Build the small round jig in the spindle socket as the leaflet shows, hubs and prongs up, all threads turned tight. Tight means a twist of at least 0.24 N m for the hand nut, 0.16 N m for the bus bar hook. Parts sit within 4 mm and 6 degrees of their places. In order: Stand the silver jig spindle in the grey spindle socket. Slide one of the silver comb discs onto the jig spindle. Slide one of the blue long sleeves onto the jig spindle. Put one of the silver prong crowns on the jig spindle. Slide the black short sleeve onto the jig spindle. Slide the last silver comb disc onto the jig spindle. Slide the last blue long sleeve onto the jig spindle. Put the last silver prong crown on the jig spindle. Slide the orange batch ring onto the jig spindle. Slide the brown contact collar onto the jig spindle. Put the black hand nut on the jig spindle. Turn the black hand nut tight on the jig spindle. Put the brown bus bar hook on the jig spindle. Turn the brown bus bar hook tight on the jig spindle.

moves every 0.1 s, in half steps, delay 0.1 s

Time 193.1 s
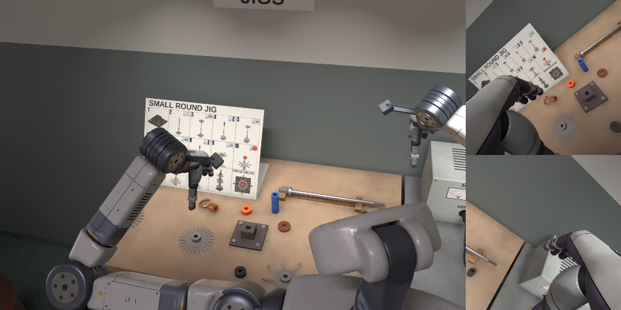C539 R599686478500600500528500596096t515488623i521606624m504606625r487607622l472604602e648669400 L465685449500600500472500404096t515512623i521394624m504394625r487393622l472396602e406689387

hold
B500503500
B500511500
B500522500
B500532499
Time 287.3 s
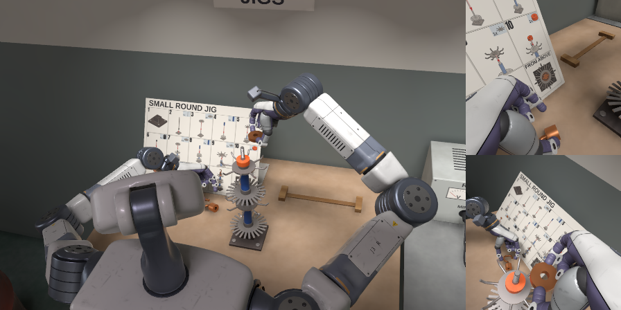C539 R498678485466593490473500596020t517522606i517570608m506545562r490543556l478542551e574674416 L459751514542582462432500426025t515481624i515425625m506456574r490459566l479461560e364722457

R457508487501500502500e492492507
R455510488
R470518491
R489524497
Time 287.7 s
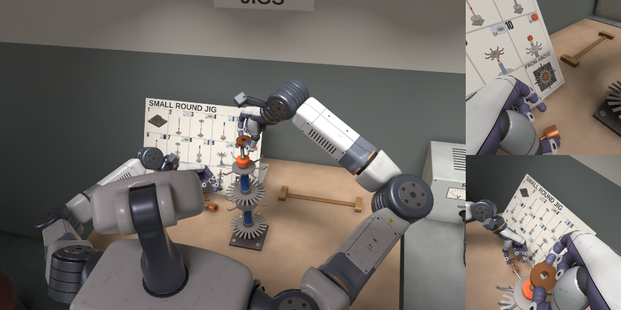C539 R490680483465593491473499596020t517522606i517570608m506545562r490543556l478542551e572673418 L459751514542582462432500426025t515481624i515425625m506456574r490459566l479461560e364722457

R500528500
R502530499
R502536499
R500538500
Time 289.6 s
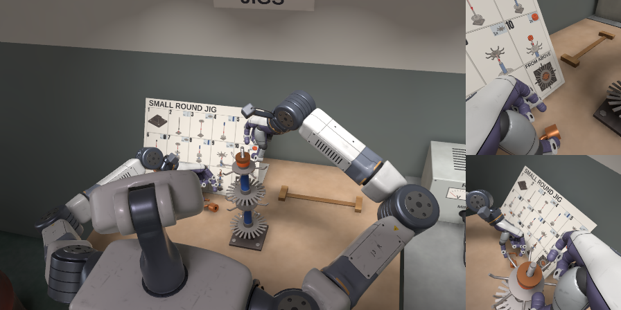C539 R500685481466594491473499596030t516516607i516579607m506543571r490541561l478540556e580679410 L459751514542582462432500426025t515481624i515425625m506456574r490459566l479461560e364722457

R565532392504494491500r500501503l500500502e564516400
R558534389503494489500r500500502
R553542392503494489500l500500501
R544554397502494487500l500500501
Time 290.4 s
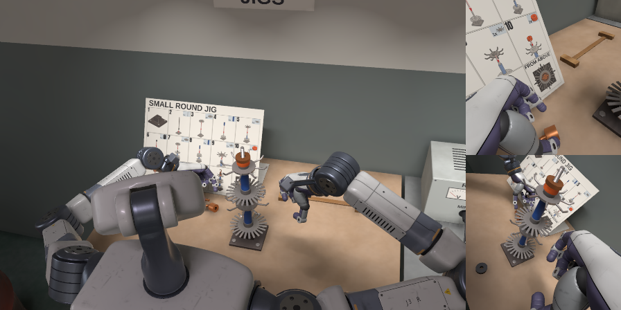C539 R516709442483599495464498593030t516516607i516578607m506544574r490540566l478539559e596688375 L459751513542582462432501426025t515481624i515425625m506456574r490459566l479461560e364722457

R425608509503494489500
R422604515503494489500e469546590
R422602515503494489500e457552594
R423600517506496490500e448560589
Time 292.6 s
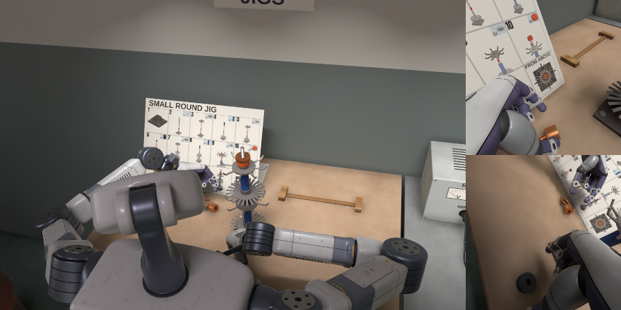C539 R483755448500600500456500590070t515489623i515604624m506544574r490540566l478539559e576713408 L459751514542582462432500426025t515481624i515425625m506456574r490459566l479461560e364722457

hold
hold
hold
R501506502t500518502i500483502
R501512502
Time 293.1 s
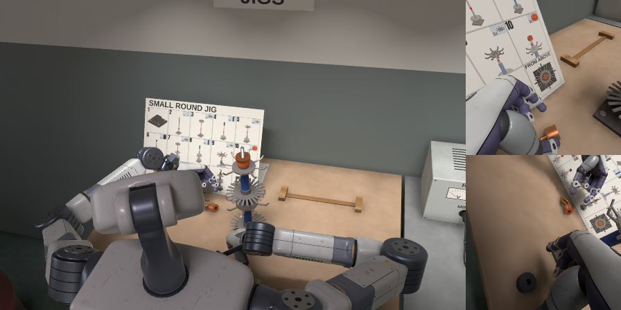C539 R483755448500600501456500590071t515488623i515605624m506544574r490540566l478539559e576713408 L459751514542582462432500426025t515481624i515425625m506456574r490459566l479461560e364722457

R500516500t500516501i500486501
R498518501t500511500i500490500
R498518501t500513500i500490500
R500516500498500501500t500508500i500490500
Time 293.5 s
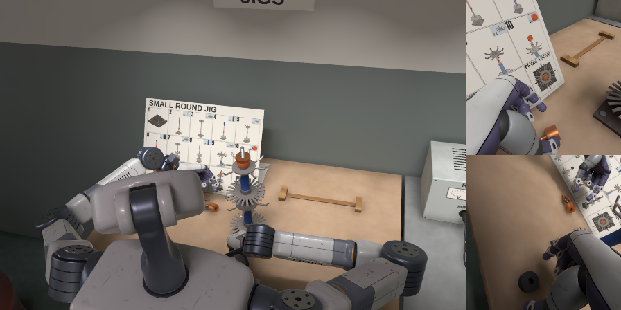C539 R483759448500600500456500590040t515509625i515585626m506544574r490540566l478539559e576716407 L459751514542582462432500426025t515481624i515425625m506456574r490459566l479461560e364722457

R500514500i500495500
R500516500t500502500i500495500
R500516500t500502500i500496500
R500516500t500503500
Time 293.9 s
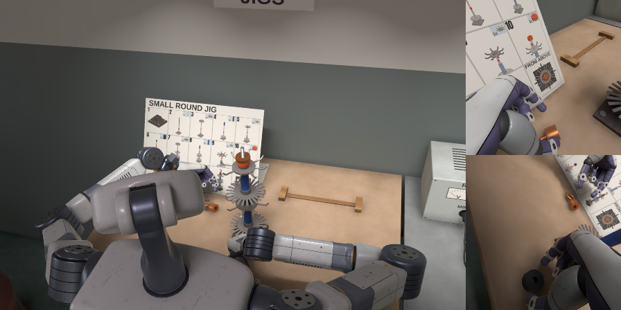C539 R483762448500600500456500590029t515516625i515576626m506544574r490540566l478539559e576717406 L459751514542582462432500426025t515481624i515425625m506456574r490459566l479461560e364722457

R500516500i500496499
R500514500t500507499i500492498m500500498r500500498l501501499
R500508500t500502500i499500500m500500501r500500501l501500500
Rm500500501r500500501
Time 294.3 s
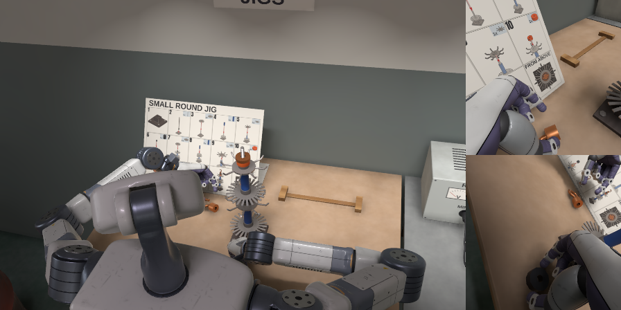C539 R483765448500600500456500590021t515521624i516570625m506544573r490540565l479539559e576719406 L459751514542582462432500426025t515481624i515425625m506456574r490459566l479461560e364722457

Rl500500501
R500500500
Ri500501500
Rt500506500i500494500
hold
Rt500506500i500493500
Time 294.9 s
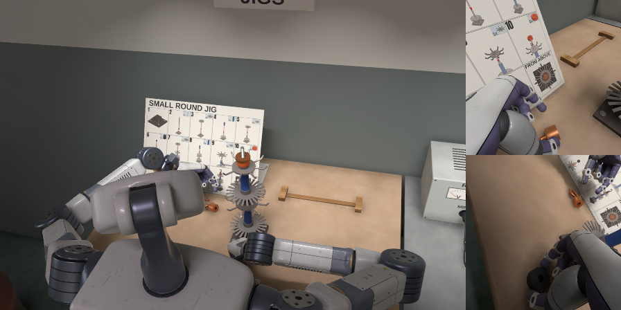C539 R483765448500600500456500590020t515523625i515572626m506544574r490540566l479539560e576719406 L459751514542582462432500426025t515481624i515425625m506456574r490459566l479461560e364722457

Rt500501499i500497499
Rt500507498i501492498m500500499r500500499l500500499
Rt501512497i502487497m500500497r500500497l500500497
Rt501516496i502485496l501500497
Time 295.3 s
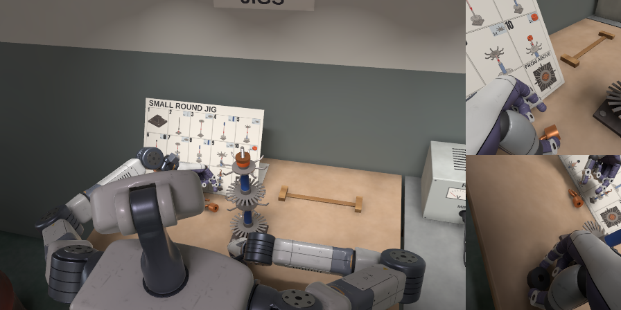C539 R483765448500600500456500590017t515524624i515569625m506544574r490540566l479539559e576719406 L459751514542582462432500426025t515481624i515425625m506456574r490459566l479461560e364722457

Rm500500497r500500497
Rm500500497r500500497l501501498
Rt502512497i502488497m500500497l500500498
R500496500m500500497r500500497l500500498
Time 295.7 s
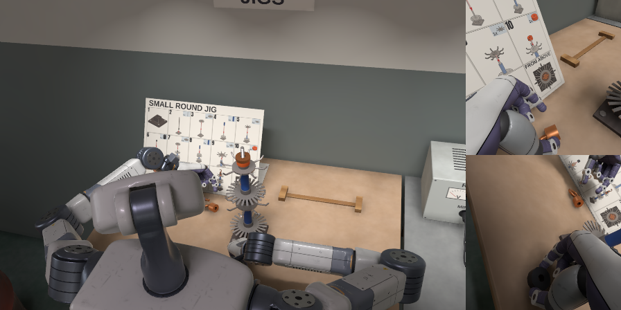C539 R483765448500600500456500590016t515525624i515568625m506544570r490540562l479540556e576719406 L459751514542582462432500426025t515481624i515425625m506456574r490459566l479461560e364722457

R500486500i501488497m500500497r500500497l500500498e502484508
R498468488m500500497l500501498
R492450468m500500497r500501497l500501498
R483428464500496500500
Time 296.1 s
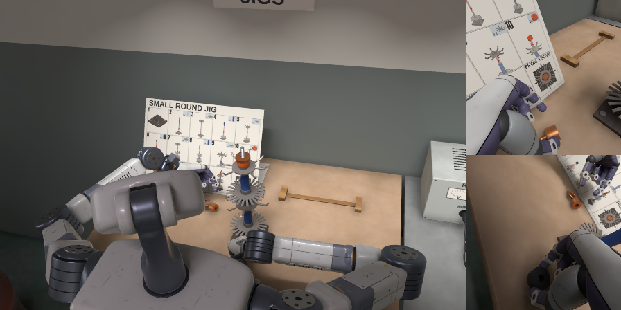C539 R483761447500600500456500590016t515525624i515568625m506544566r491540559l479540553e576715407 L459751514542582462432500426025t515481624i515425625m506456574r490459566l479461560e364722457

R469408476500490500500m500501498l500501498
R458396502500484500500t501514497i502487497m500501498r499501499
R452390528499480498500t501515497i502486497l500501499
R451390545499478498500r499501499e461422562
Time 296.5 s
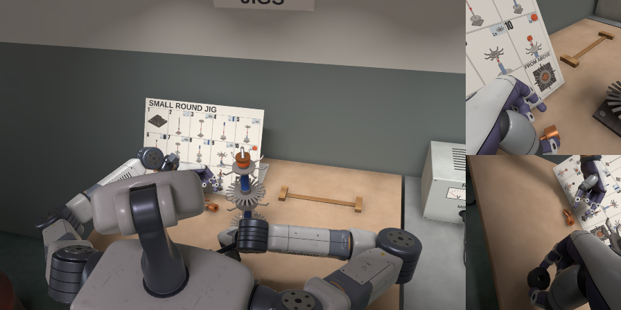C539 R476741444500600500449500586017t515525624i515568625m506545563r490541557l478541551e570705419 L459751514542582462432500426025t515481624i515425625m506456574r490459566l479461560e364722457

R452392546500478500500r500502499
R452390546500478500500
R452390546498478501500
R452392546498478501500
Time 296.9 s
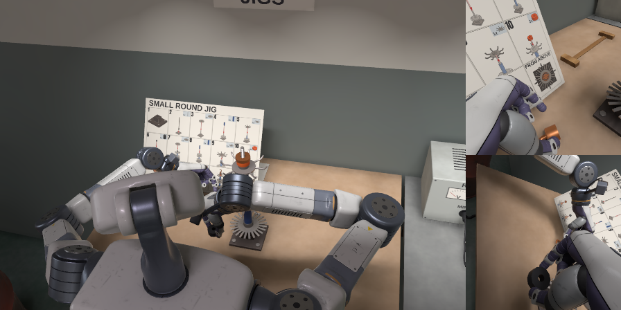C539 R466718454501600500435501576016t515525624i515569626m506545563r490543556l478542551e560690429 L459751514542582462432500427025t515481624i515425625m506456574r490459566l479461560e364722457

R453392548501480502500
R453392548501480502500
R454390550500478500500
R467392552500474500500
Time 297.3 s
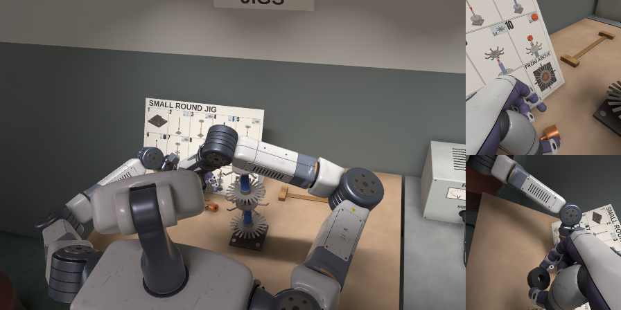C539 R456695464500600499424501565016t515525624i515568626m506545563r490543556l478542551e548677436 L459751514542582462432500427025t515481624i515425625m506456574r490459566l479461560e364722457

R489396560501472502500
R527412567501470502500
R570440567500470500500
R601468561502472499500
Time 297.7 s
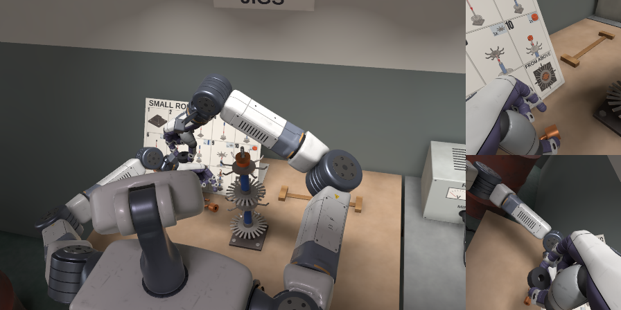C539 R456674476500600499412501548016t515525624i515569626m506545563r490543556l478542551e541670437 L459751514542582462432501426025t515481624i515425625m506456574r490459566l479461560e364722457

R618490554503474501500
R619502547500478500500e542512484
R612506544500480500500e534506486
R591506535500482500500e520504491
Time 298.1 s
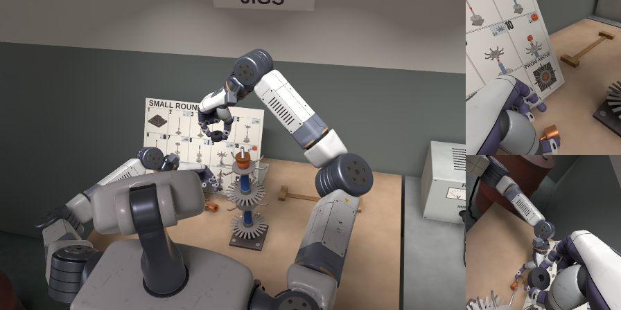C539 R481672488500600499405500532016t515525624i515569626m506545563r490543556l478542551e549672434 L459751514542582462432500426025t515481624i515425625m506456574r490459566l479461560e364722457

R562506523500488500500e510500497
R534502513501494497500
hold
hold
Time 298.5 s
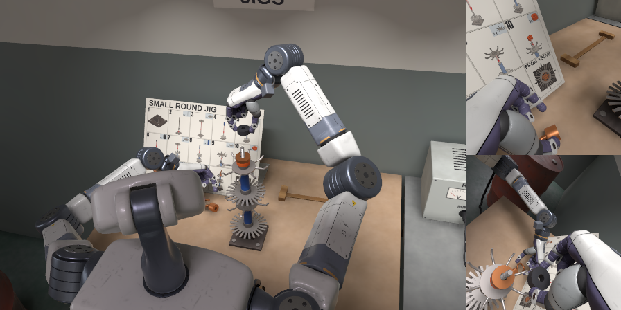C539 R493673492500600500403500524016t515525624i515569626m506545563r490543556l478542551e550672434 L459751514542582462432500426025t515481624i515425625m506456574r490459566l479461560e364722457

R498500501500500500500
R500500500
R499500498
R497500486
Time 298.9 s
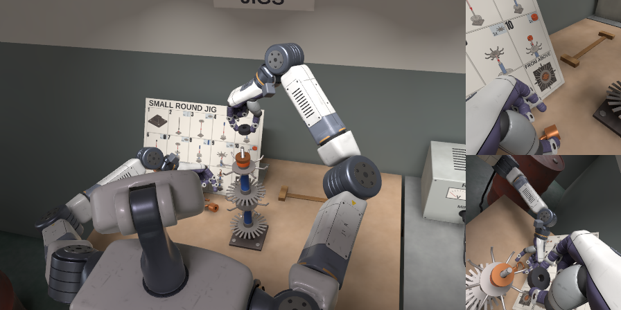C539 R492673492500600500403500524016t515525624i515569626m506545563r490543556l478542551e550672434 L459751514542582462432500426025t515481624i515425625m506456574r490459566l479461560e364722457

R494500472
R491504457501500502500
R490508453499500503500 L500500500
R494514467499500503500
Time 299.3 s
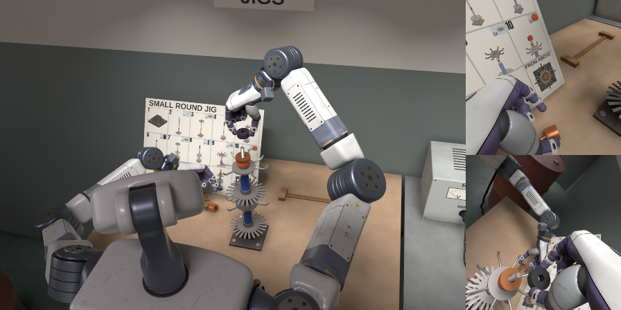C539 R491674485500600500403500524016t515525624i515569626m506545563r490543556l478542551e555675432 L459751514542582462432500426025t515481624i515425625m506456574r490459566l479461560e364722457

R496516484
R498512496
hold
hold
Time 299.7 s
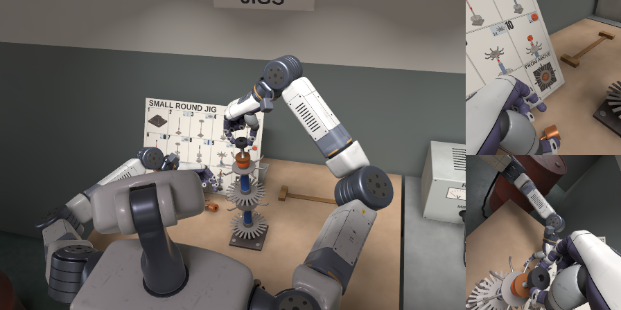C539 R490676482499600500403499524016t515525624i515569626m506545563r490543556l478542551e556678431 L459751514542582462432500426025t515481624i515425625m506456574r490459566l479461560e364722457

hold
R500502500
R500504500
R500508500
R500510500
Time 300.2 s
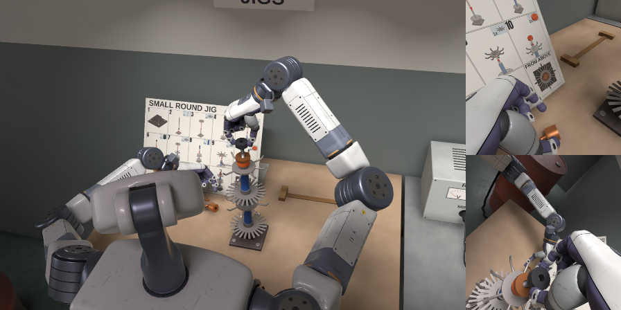C539 R490677482499600500403499524016t515525624i515569626m506545563r490543556l478542551e557679431 L459751514542582462432500426025t515481624i515425625m506456574r490459566l479461560e364722457

R500512500
R500512500
R500512500
R500512500
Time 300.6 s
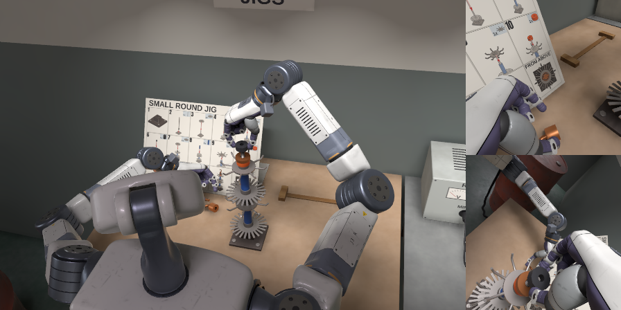C539 R490680482499600500403499524016t515525624i515569626m506545563r490543556l478542551e557680431 L459751514542582462432500426025t515481624i515425625m506456574r490459566l479461560e364722457

R500512500
R500512500
R500510500
R500510500
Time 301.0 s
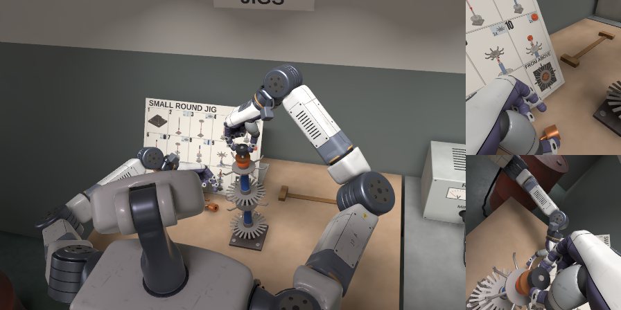C539 R490682482499600500403499524016t515525624i515569626m506545563r490543556l478542551e558682431 L459751514542582462432500426025t515481624i515425625m506456574r490459566l479461560e364722457

R500508500t503514496
R500508500
R500508500
R500508500
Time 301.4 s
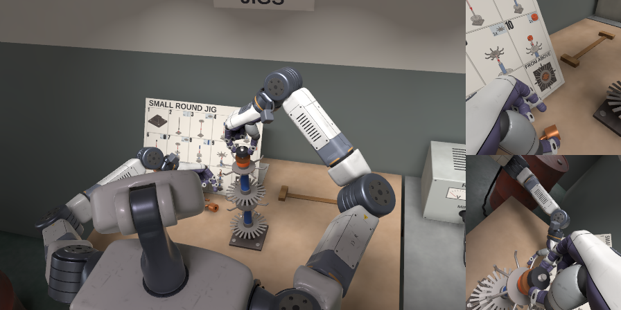C539 R490684482499600500403499524016t516525624i514569626m506545563r490543556l478542551e558683430 L459751514542582462432500426025t515481624i515425625m506456574r490459566l479461560e364722457

R500506500
R500504500
R500504500
R500500500t500514497
hold
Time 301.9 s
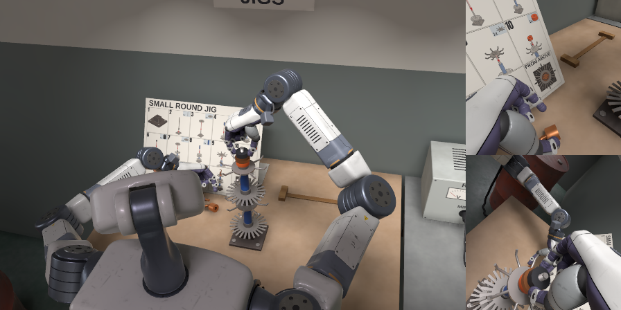C539 R490684482499600500403499524016t516525624i514569626m506545563r490543556l478542551e558684430 L459751514542582462432500426025t515481624i515425625m506456574r490459566l479461560e364722457

hold
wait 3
R501500502500544500500t500512498i502488497
R501500502500588500500t500507499i501492498
R502500499500606500500t502506499i501493498m500500501r500500501
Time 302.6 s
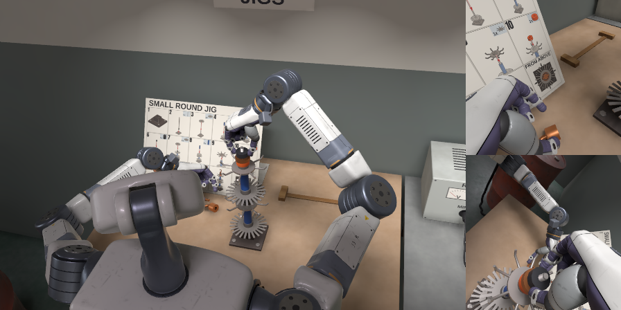C539 R490684482499600500410499544016t514525624i515568626m506545563r490543556l478542551e562683428 L459751514542582462432500426025t515481624i515425625m506456574r490459566l479461560e364722457

R499500498499608503500t503508498l500500501
R497500499499606503500i501492498
R498500501500608500500t503509498
R498500501500608500500r500500499l501500500
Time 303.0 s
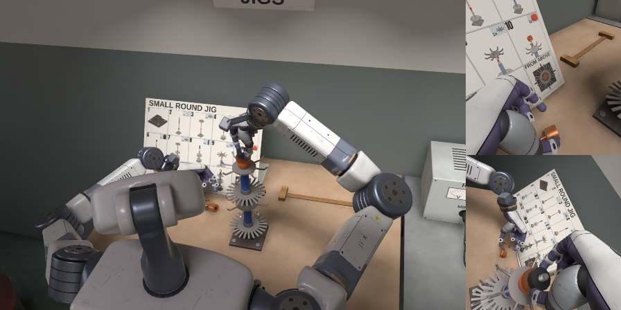C539 R490685482498600500466499594017t514525624i515568625m506545564r490543557l478542552e563675426 L459751514542582462432500426025t515481624i515425625m506456574r490459566l479461560e364722457

R496500500498608501500t503510498i501491498m500500499e453420514
R496500500498608501500t503511498i501489498l500500499e444382501
R498500501497610499500t503512497i502489497e428362489
R500500500497610499500t503513497i502488497e410368485
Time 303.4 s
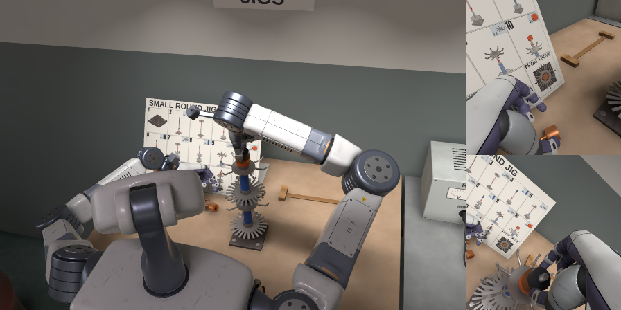C539 R490685482499600501543500590016t514525624i515568625m506545563r490543556l478542551e552653427 L459751514542582462432500427025t515481624i515425625m506456574r490459566l479461560e364722457

R501500502499610498500e395384482
R501500502499610498500e383404481
R501498502500606500500e384434488
R498498501500584500500
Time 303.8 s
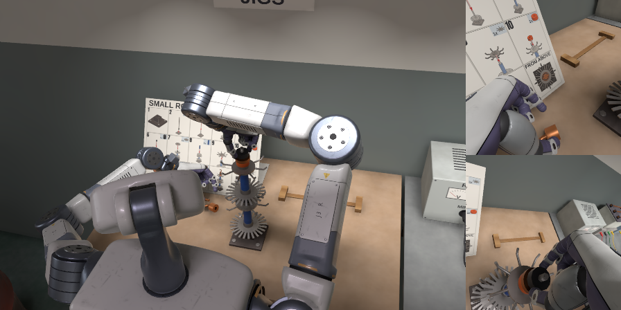C539 R490685482500600500594500533016t514525624i515568625m506545563r490543556l478542551e529633423 L459751514542582462432500426025t515481624i515425625m506456574r490459566l479461560e364722457

R500498500500558500500
R503498501498530501500
hold
hold
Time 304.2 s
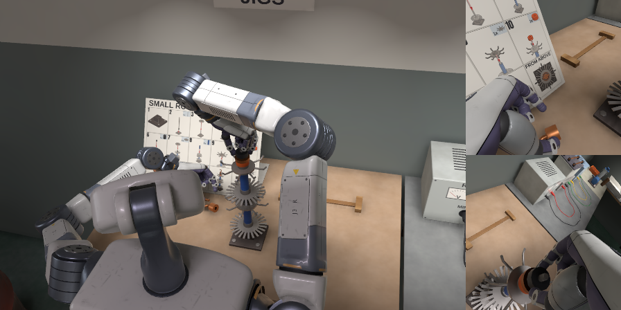C539 R490685483499600500600501497016t514525624i515568625m506545563r490543556l478542551e523634425 L459751514542582462432500427025t515481624i515425625m506456574r490459566l479461560e364722457

R499498498
hold
Rt502507499i501493499
Rt500501500i500499500
R500498500500478500500t500498500i500502500
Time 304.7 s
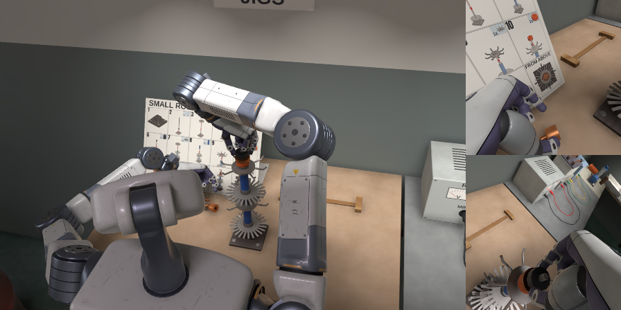C539 R490685483499600500600501497017t515525624i515568625m506545563r490543556l478542551e523634425 L459751514542582462432500426025t515481624i515425625m506456574r490459566l479461560e364722457

R500500500500434500500t500496500i500504500e537470467
R500500500500398500500
R500500496500384500500m500500501r500500501l500500501
R501500497500382500500m500499505r500498504l501498504
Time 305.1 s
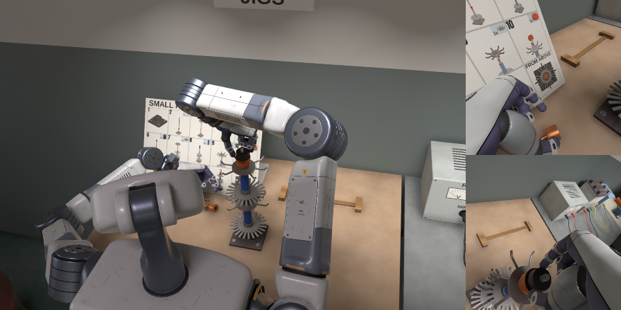C539 R490684483500600499588500547022t515521624i515572625m506545563r490543556l478542551e536630419 L459751514542582462432501426025t515481624i515425625m506456574r490459566l479461560e364722457

R501502502498382501500m500499506r500499503l500499503
R501502502498382501500m500500506r500498506l501498505e608546473
R500500500499382503500i500501500m500500506r500500504l500500503
R499498498501384502500m500500505r500500504l500500503
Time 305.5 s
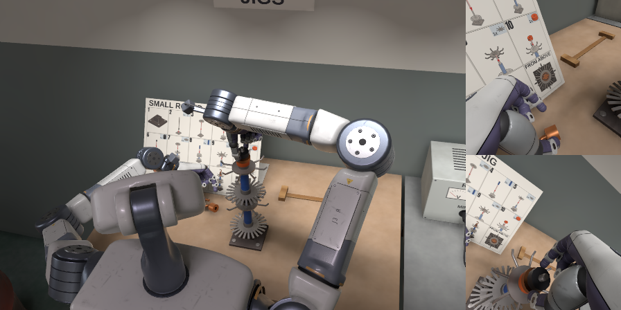C539 R490684483501600499521501598023t515521624i515573625m506544569r490541561l478540556e558639413 L459751514542582462432500426025t515481624i515425625m506456574r490459566l479461560e364722457

R502500499501390502500r500500502l500500502e568572495
R501502502499394503500m500500502r500500502e547564502
R499502503499396503500l501500501
R499502503498400501500r500500502l501500501e508562527
